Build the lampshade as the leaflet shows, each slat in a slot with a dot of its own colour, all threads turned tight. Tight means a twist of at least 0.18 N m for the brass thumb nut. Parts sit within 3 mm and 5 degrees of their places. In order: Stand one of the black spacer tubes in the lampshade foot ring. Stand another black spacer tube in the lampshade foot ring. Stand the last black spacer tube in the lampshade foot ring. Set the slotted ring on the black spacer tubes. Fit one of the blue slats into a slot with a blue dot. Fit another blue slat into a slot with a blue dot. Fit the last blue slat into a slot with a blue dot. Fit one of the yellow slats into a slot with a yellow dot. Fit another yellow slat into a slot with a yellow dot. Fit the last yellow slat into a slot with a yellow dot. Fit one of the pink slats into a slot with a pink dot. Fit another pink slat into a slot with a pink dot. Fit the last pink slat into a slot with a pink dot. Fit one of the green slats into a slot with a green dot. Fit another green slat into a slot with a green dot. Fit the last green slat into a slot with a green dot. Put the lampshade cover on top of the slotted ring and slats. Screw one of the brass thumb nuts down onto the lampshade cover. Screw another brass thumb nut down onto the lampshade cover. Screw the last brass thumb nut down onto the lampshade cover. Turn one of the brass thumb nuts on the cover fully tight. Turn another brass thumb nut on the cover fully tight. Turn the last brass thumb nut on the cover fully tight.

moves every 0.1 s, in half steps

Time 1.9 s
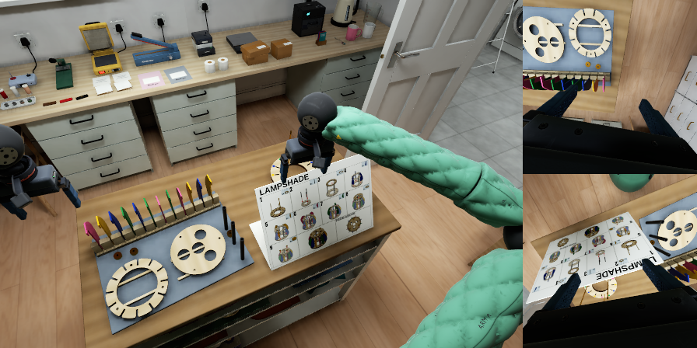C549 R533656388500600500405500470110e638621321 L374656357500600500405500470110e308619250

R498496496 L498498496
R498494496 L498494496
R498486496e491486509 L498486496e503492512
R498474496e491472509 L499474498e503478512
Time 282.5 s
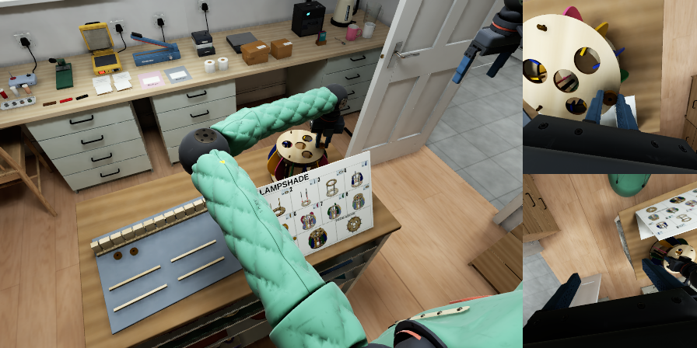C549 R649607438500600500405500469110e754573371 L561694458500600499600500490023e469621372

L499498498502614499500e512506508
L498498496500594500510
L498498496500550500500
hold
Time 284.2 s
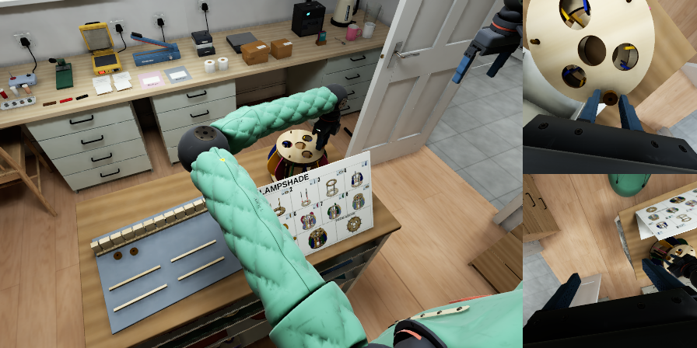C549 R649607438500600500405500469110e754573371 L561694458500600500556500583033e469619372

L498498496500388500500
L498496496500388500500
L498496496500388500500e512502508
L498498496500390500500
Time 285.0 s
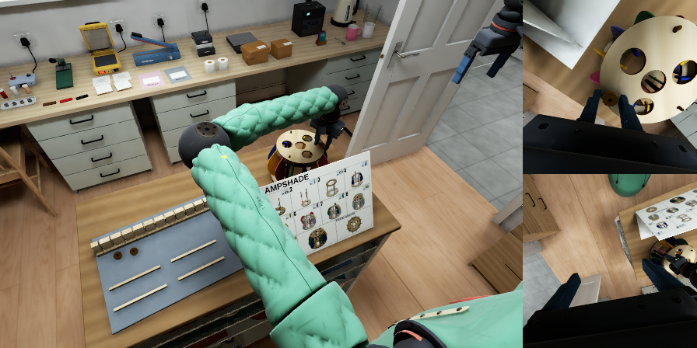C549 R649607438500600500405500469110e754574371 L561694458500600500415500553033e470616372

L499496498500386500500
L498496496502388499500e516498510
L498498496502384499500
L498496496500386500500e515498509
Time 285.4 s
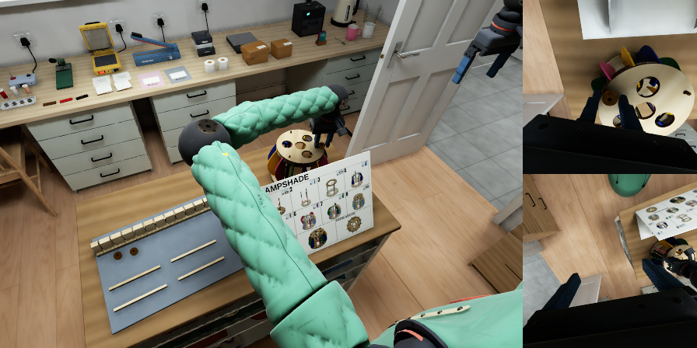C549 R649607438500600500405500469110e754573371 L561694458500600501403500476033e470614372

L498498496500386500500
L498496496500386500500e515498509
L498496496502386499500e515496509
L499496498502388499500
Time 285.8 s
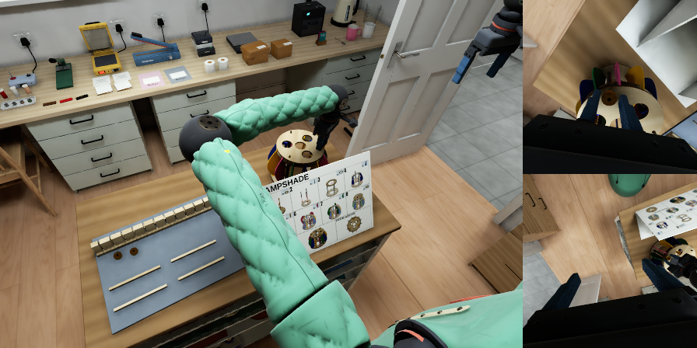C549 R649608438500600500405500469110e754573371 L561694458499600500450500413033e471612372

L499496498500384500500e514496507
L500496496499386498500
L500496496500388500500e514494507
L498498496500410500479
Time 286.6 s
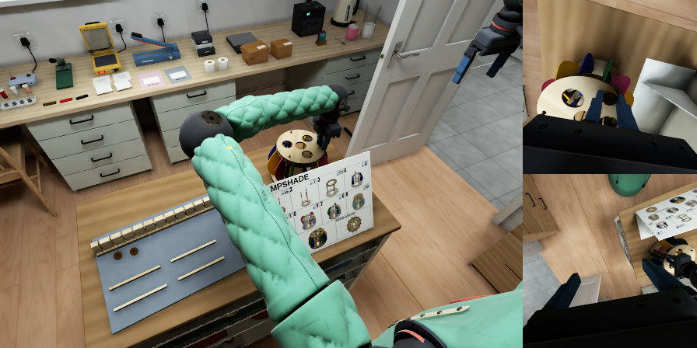C549 R649607438500600500405500469110e754573371 L561694458500600500539500408023e472608372

L499496498500562500500e510518508
L499496498500598500500
L498496496500614500500e511524510
L498496496500614500500
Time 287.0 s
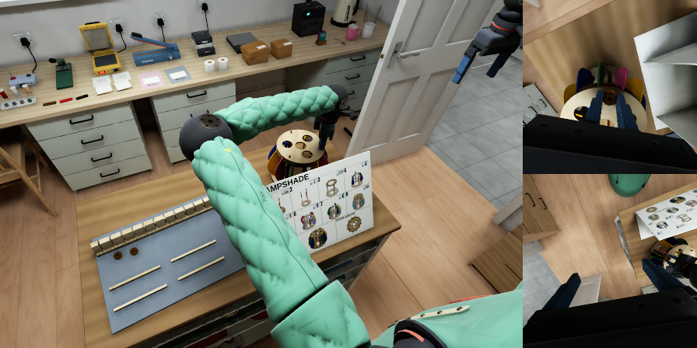C549 R649608438500600500405500469110e754573371 L561694458500600500473500404023e471611372

L498496496500612500500e510518508
L498496496500612500500
L498496496500612500500e510520508
L498496496500614500500
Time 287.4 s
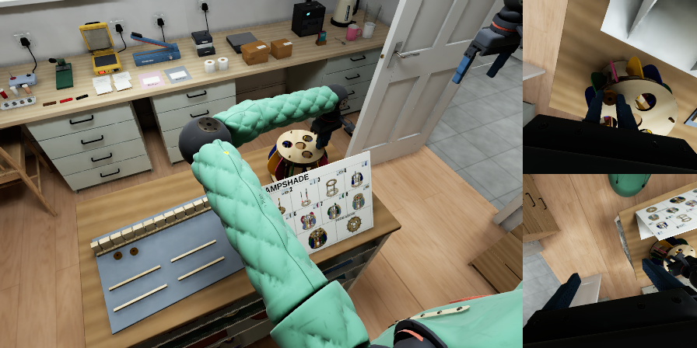C549 R649608438500600500405500469110e754573371 L562694458500600500412500452023e470613372

L498496496500612500500e510520508
L498496496500612500500
L498498496500614500500e510514507
L498498496500614500500
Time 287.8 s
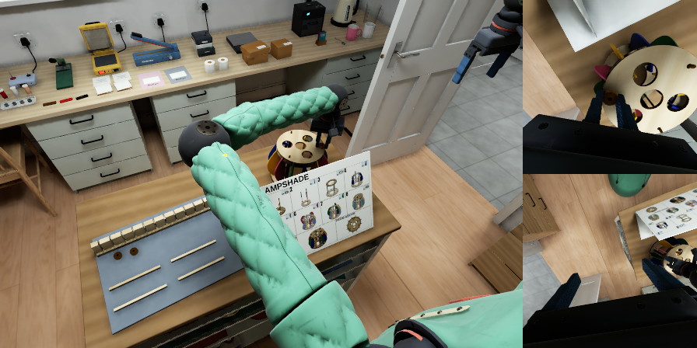C549 R649607438500600500405500469110e754573371 L562694458500600500405500530023e470615372

L499498498500612500500
L499496498500614500500e510518507
L497498499500614500500
L497498499500614500500e510516507
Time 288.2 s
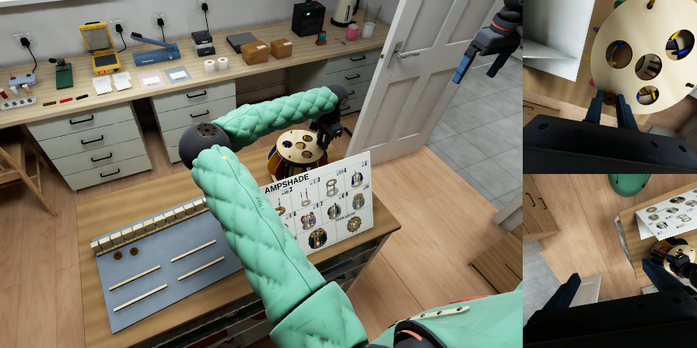C549 R649607438500600500405500469110e754573371 L562694458500600500456500590023e470617372

L497498497500612500500
L498498496502614499500e510510507
L498498496502614499500
L498498496500614500500
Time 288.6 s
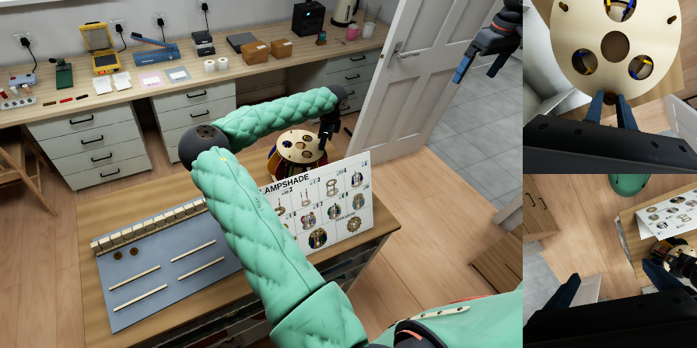C549 R649607438500600500405500469110e754573371 L562694458501600500534500594023e469618372

L498498496501614502500e513518509
L498498496501614502500
L498498496500616500500e512508508
L499498498500616500500
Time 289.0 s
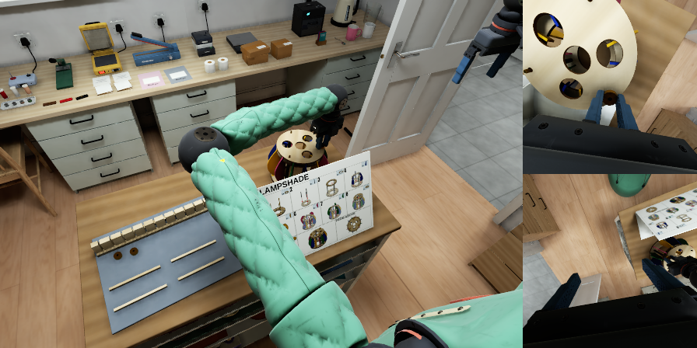C549 R649608438500600500405500469110e754573371 L562694458500600500591500541023e469620372

L499498498500614500500
L499498498502614499500e513514509
L498498496502614499500
L498498496500612500510
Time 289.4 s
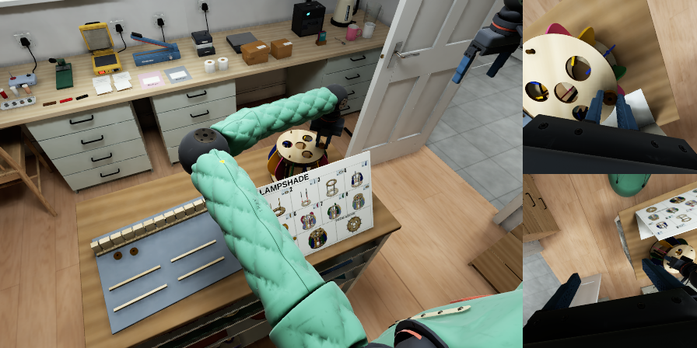C549 R649607438500600500405500469110e754573371 L562694458500600500593500463023e469621372

L498498496500576500500e512510508
L499498498500536500500
hold
hold
hold
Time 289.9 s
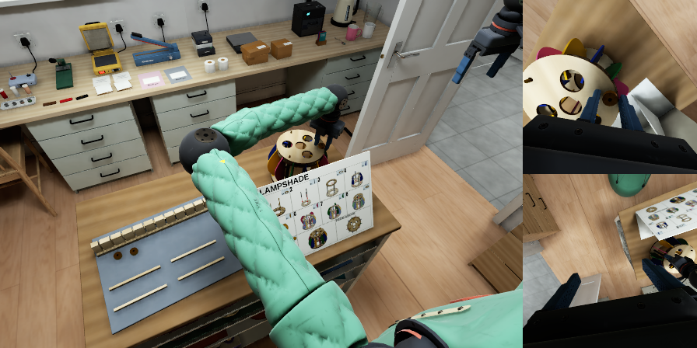C549 R649607438500600500405500469110e754573371 L562694458500600500580500440033e469621372

L498496496500454500500
L498496496500410500500e509510505
L498496496500388500500e512506508
L498496496500388500500
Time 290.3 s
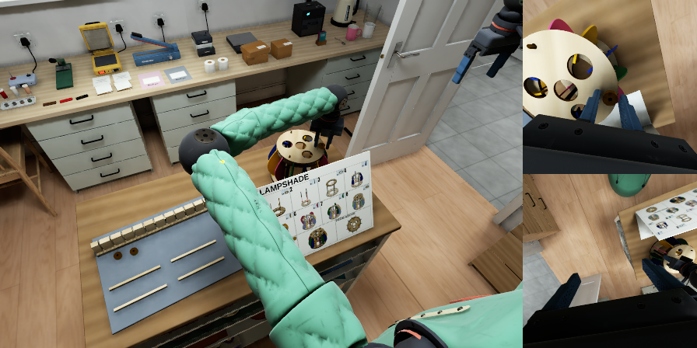C549 R649608438500600500405500469110e754573371 L561694458500600499599500487033e469621372

L499496498500388500500e512504508
L498498496500388500500e512502508
L499496498500388500500
L498498496500388500500e512504508
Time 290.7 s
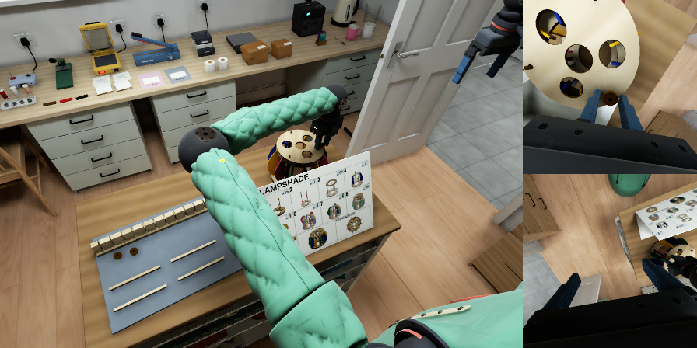C549 R649608438500600500405500469110e754573371 L561694458500600499579500562033e469620372

L499496498500386500500
L498496496500386500500e511496506
L498498496500388500500
L499494498500388500500e511498506
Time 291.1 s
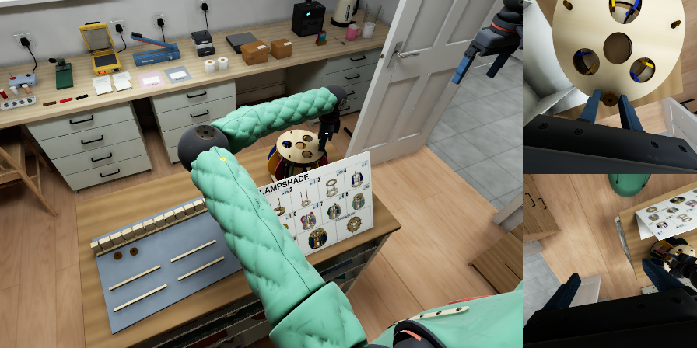C549 R649608438500600500405500469110e754574371 L561694458501600500510500600033e469618372

L501496497500386500500
L498496496500386500500e512500508
L498498496500388500500
L497496497500388500500e512500508
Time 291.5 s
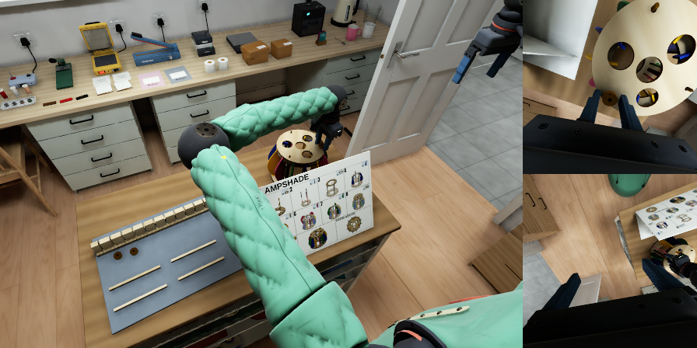C549 R649607438500600500405500469110e754574371 L561694458500600500435500576033e469616372

L498498496499386498500
L499496498500386500500e515498509
L499498498500386500500
L501494497500386500500e515498509
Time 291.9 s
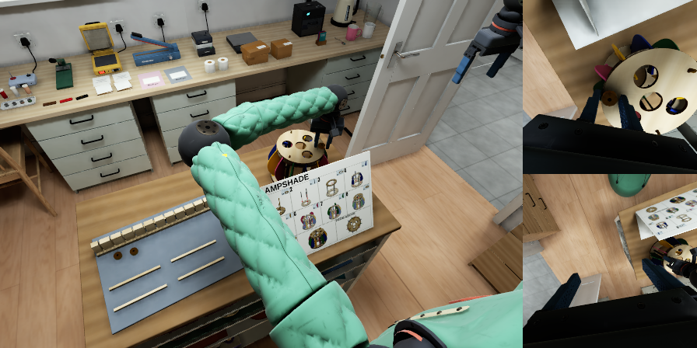C549 R649608438500600500405500469110e754574371 L562694458500600501400500506033e470615372

L497498495499386498500
L498496496500388500500e515498509
L497498497500386500500
L499496498500388500500e514492507
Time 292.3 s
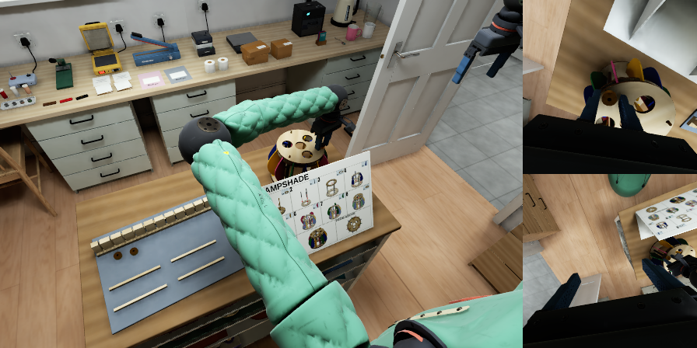C549 R649607438500600500405500469110e754574371 L561694458500600500427500431033e470613372

L498498496500388500500
L498494496500388500500e515496509
L500498496500386500500
L499496498502386499500e515498509
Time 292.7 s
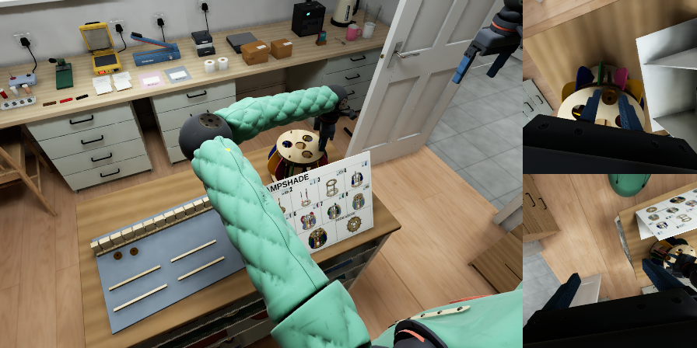C549 R649607438500600500405500469110e754573371 L561694458500600500499500400033e471610372

L498498496500408500479
L498496496500448500500
hold
hold
